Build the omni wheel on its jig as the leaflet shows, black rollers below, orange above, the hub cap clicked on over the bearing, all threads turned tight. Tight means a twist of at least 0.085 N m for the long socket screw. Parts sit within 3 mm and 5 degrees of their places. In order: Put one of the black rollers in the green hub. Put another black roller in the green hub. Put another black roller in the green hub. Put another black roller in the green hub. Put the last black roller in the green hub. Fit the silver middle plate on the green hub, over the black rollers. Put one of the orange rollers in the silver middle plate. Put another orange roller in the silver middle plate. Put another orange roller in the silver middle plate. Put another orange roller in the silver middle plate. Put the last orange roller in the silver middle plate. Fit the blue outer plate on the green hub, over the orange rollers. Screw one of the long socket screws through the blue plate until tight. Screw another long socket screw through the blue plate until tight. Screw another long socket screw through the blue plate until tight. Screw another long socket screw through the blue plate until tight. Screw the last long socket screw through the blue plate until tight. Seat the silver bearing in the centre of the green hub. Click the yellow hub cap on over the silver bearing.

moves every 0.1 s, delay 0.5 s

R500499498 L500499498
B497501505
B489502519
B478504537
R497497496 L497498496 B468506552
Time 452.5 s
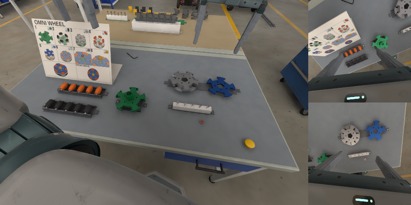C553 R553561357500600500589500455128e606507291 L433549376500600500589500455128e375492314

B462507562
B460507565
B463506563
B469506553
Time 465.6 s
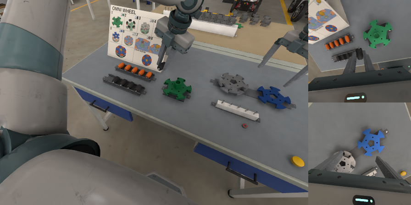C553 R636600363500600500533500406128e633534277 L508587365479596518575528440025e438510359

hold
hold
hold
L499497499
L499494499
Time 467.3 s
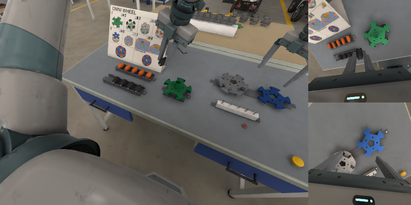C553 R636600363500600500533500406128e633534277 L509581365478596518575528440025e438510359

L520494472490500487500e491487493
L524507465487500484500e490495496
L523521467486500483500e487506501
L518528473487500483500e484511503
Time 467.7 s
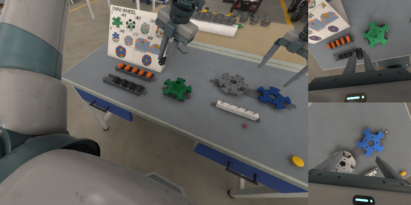C553 R636600363500600500533500406128e633534277 L509580365480597517575526439025e438509359

L512528482489501486500e485511503
L506524488492500490500
L503517494495500494500
L502512497
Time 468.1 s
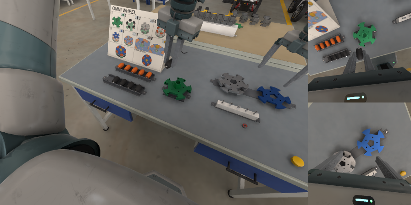C553 R636600363499600500533500406128e633534277 L516579356495600505578507437025e435503356

L501508498
L500505498
L500502498
L500500499500500500510
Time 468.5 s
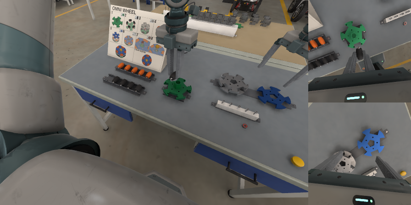C553 R636600363500600500533500406128e634534277 L520588350510599493577488437025e430506356

hold
hold
hold
hold
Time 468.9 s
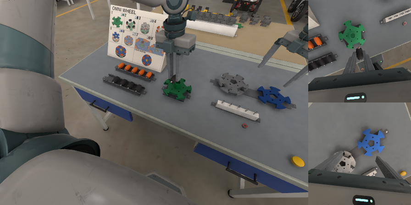C553 R636600363500600500533500406128e633534277 L520592349511599492577486438025e429508357

hold
hold
hold
hold
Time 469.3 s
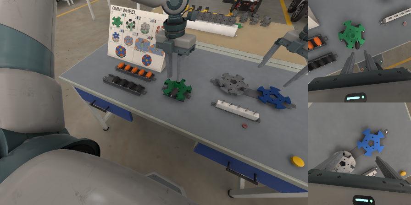C553 R636600363500600500533500406128e633534277 L521592349511599492577486438035e429508357

hold
hold
hold
hold
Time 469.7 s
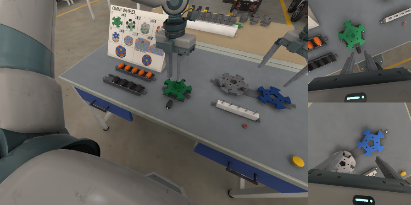C553 R636600363500600500533500406128e633534277 L521592349511599492577486438035e429508357

L499496499
L499493499
L498486500
L498481500
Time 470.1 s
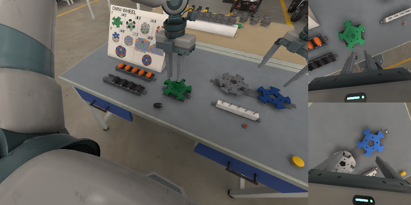C553 R636600363500600500533500406128e633534277 L521592349511599492577486438035e429508357

L497481501
L498486500
L499492500
hold
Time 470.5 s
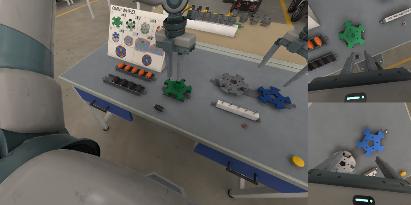C553 R636600363500600500533500406128e633534277 L520590349511599491577486438035e429508357

hold
L499499499
hold
hold
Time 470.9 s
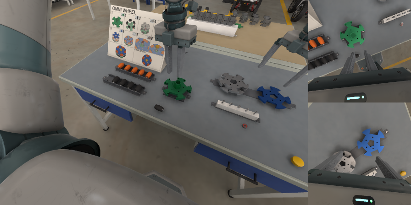C553 R636600363500600500533500406128e633534277 L520585350511599492577486438035e428505356

hold
L499499500501500500500
L498499501
L495499503
L493499505502499499500
L491498508503499499500
L489497510503498498500e488496495
L487497511503498498500e486495494
